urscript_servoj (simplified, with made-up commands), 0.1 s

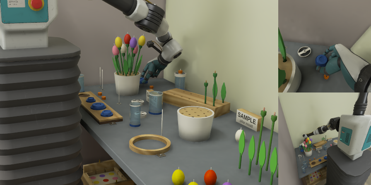R joints -7 63 54 120 -49 -38, 321 -606 31, 10 46 -88, 97 -23 -1, 26, tips 24 18 125, 21 81 126, 5 37 68, -9 35 64, -20 35 58. Torso joints 443. Base. Camera -1362 188 523, 87 -40 -29, -41 -91 1
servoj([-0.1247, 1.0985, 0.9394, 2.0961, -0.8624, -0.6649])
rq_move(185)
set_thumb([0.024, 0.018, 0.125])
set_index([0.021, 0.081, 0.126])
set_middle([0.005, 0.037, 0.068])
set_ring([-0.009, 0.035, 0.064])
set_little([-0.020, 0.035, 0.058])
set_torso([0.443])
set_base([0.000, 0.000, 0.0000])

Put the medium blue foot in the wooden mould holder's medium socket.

servoj([-0.1447, 1.1459, 1.0100, 2.0304, -0.8723, -0.5768])
rq_move(224)
set_thumb([0.024, 0.024, 0.124])
set_index([0.021, 0.075, 0.126])
set_middle([0.005, 0.037, 0.069])
set_ring([-0.010, 0.034, 0.064])
set_little([-0.019, 0.035, 0.059])
set_base([0.000, 0.000, 0.0002])
